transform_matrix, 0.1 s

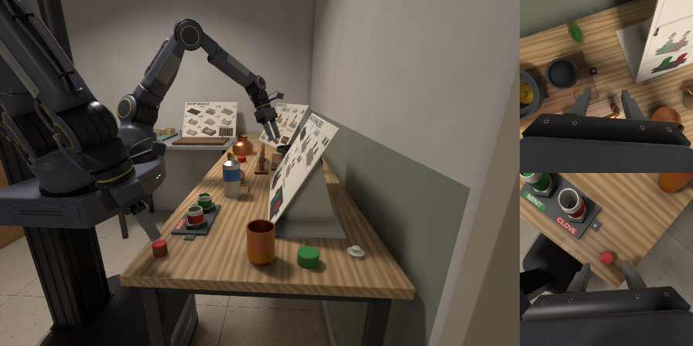R 323 -298 73, 23 21 -95, 67 -74 0, 56. L 576 322 159, 37 -18 -91, -42 -91 0, 53. Base. Camera 581 -746 337, -6 95 -30, 100 6 0
right matrix: 0.702 0.675 0.227 0.323 0.642 -0.738 0.209 -0.298 0.308 -0.001 -0.951 0.073; gripper: 0.056
left matrix: 0.829 -0.422 0.368 0.576 -0.384 -0.907 -0.175 0.322 0.407 0.004 -0.913 0.159; gripper: 0.053
base: 0.000 0.000 0.000

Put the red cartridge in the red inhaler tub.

right matrix: 0.702 0.675 0.226 0.323 0.642 -0.738 0.208 -0.298 0.307 -0.001 -0.952 0.071
left matrix: 0.829 -0.422 0.368 0.575 -0.383 -0.907 -0.175 0.322 0.407 0.004 -0.913 0.159
